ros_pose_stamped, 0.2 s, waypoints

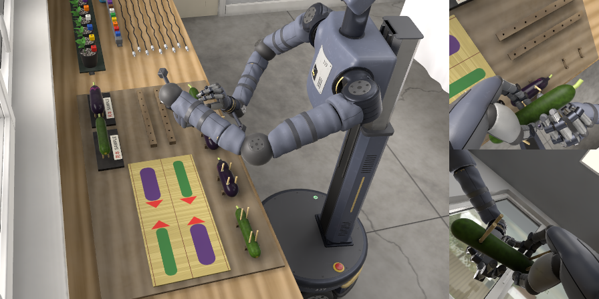R 505 -59 970, 93 33 15, -24 24 94, 28, tips 15 25 124, 24 68 125, 6 68 125, -10 43 56, -22 42 51. L 508 -22 960, -81 -45 -39, -49 15 86, 30, tips 15 -22 125, 24 -67 126, 6 -67 126, -10 -40 66, -21 -39 60. Base. Camera 653 1295 2042, -13 -71 -69, -99 12 6
right_pose: {position: {x: 0.5055, y: -0.0591, z: 0.9704}, orientation: {x: 0.288, y: 0.584, z: 0.545, w: 0.529}}
right_gripper: {position: 0.0283}
right_thumb: {thumb_x: 0.0150, thumb_y: 0.0246, thumb_z: 0.1240}
right_index: {index_x: 0.0240, index_y: 0.0676, index_z: 0.1251}
right_middle: {middle_x: 0.0065, middle_y: 0.0682, middle_z: 0.1251}
right_ring: {ring_x: -0.0100, ring_y: 0.0432, ring_z: 0.0559}
right_little: {little_x: -0.0221, little_y: 0.0418, little_z: 0.0506}
left_pose: {position: {x: 0.5084, y: -0.0219, z: 0.9598}, orientation: {x: 0.625, y: -0.550, z: -0.184, w: 0.523}}
left_gripper: {position: 0.0301}
left_thumb: {thumb_x: 0.0155, thumb_y: -0.0220, thumb_z: 0.1247}
left_index: {index_x: 0.0242, index_y: -0.0668, index_z: 0.1261}
left_middle: {middle_x: 0.0065, middle_y: -0.0675, middle_z: 0.1259}
left_ring: {ring_x: -0.0099, ring_y: -0.0399, ring_z: 0.0661}
left_little: {little_x: -0.0215, little_y: -0.0389, little_z: 0.0596}
base: {forward: 0.0000, left: 0.0000, turn_left: 0.000}

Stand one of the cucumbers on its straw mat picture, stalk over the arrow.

right_pose: {position: {x: 0.5055, y: -0.0592, z: 0.9705}, orientation: {x: 0.289, y: 0.583, z: 0.545, w: 0.528}}
right_gripper: {position: 0.0139}
right_thumb: {thumb_x: 0.0189, thumb_y: 0.0493, thumb_z: 0.1161}
right_index: {index_x: 0.0218, index_y: 0.0540, index_z: 0.1214}
right_middle: {middle_x: 0.0059, middle_y: 0.0580, middle_z: 0.1216}
right_ring: {ring_x: -0.0101, ring_y: 0.0435, ring_z: 0.0559}
right_little: {little_x: -0.0217, little_y: 0.0419, little_z: 0.0505}
left_pose: {position: {x: 0.5082, y: -0.0219, z: 0.9602}, orientation: {x: 0.624, y: -0.550, z: -0.184, w: 0.523}}
left_gripper: {position: 0.0143}
left_thumb: {thumb_x: 0.0155, thumb_y: -0.0320, thumb_z: 0.1227}
left_index: {index_x: 0.0232, index_y: -0.0628, index_z: 0.1241}
left_middle: {middle_x: 0.0065, middle_y: -0.0625, middle_z: 0.1239}
left_ring: {ring_x: -0.0099, ring_y: -0.0409, ring_z: 0.0641}
left_little: {little_x: -0.0215, little_y: -0.0389, little_z: 0.0576}
